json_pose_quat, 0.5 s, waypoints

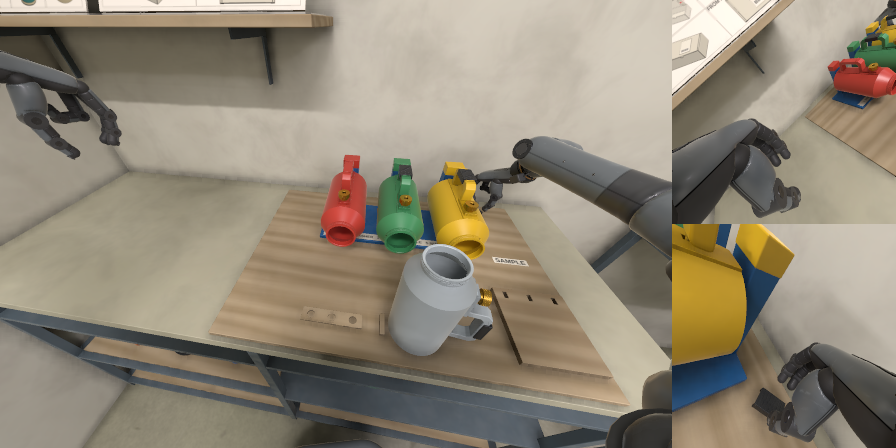R 680 -503 63, 0 1 -100, 96 29 0, 40, tips 17 19 123, 26 75 124, 6 75 124, -13 40 67. L 539 365 339, 0 0 -100, -91 42 0, 39, tips 17 -19 123, 26 -74 124, 6 -75 124, -13 -40 67. Base. Head -5 41. Camera 134 -7 486, 75 -6 -66, -9 -100 0
{"right": {"position": [0.680, -0.503, 0.063], "rotation": [0.002, -0.596, -0.803, -0.003], "gripper": 0.040, "thumb": [0.017, 0.019, 0.123], "index": [0.026, 0.075, 0.124], "middle": [0.006, 0.075, 0.124], "ring": [-0.013, 0.040, 0.067]}, "left": {"position": [0.539, 0.365, 0.339], "rotation": [0.001, 0.537, -0.844, 0.000], "gripper": 0.039, "thumb": [0.017, -0.019, 0.123], "index": [0.026, -0.074, 0.124], "middle": [0.006, -0.075, 0.124], "ring": [-0.013, -0.040, 0.067]}, "base": [0.000, 0.000, 0.000], "head": [-0.086, 0.721]}

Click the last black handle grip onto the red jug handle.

{"right": {"position": [0.681, -0.502, 0.028], "rotation": [0.004, -0.598, -0.802, -0.001], "thumb": [0.016, 0.018, 0.123], "ring": [-0.013, 0.040, 0.066]}, "left": {"position": [0.540, 0.365, 0.338], "thumb": [0.016, -0.019, 0.123], "middle": [0.006, -0.074, 0.124], "ring": [-0.013, -0.040, 0.066]}, "head": [-0.085, 0.721]}
